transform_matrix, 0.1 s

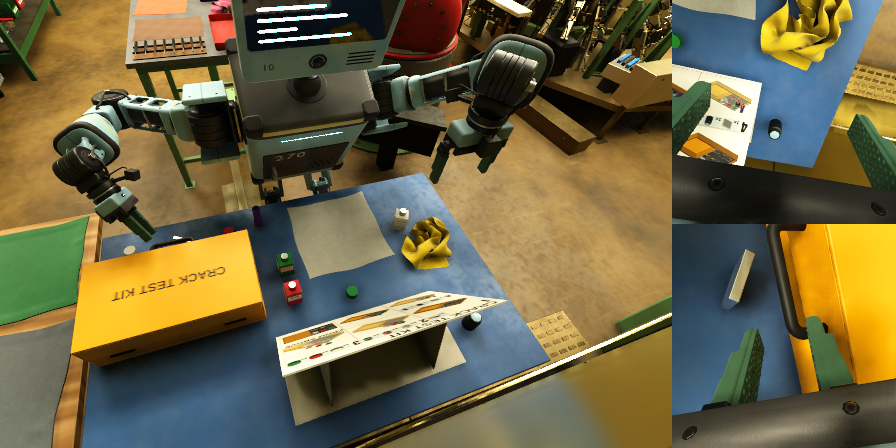R 264 -459 104, 49 43 -76, 84 -1 54, 35. L 470 240 339, 0 0 -100, 0 100 0, 110. Base. Camera 864 -199 812, -56 24 -80, 32 95 6
right matrix: -0.225 0.843 0.489 0.264 0.904 -0.007 0.427 -0.459 0.363 0.538 -0.761 0.104; gripper: 0.035
left matrix: -1.000 -0.001 -0.001 0.470 -0.001 1.000 0.000 0.240 0.001 0.000 -1.000 0.339; gripper: 0.110
base: 0.000 0.000 0.000

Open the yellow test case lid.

right matrix: -0.244 0.813 0.529 0.279 0.908 0.000 0.419 -0.442 0.341 0.583 -0.738 0.089
left matrix: -1.000 0.000 -0.001 0.470 0.000 1.000 0.000 0.240 0.001 0.000 -1.000 0.339
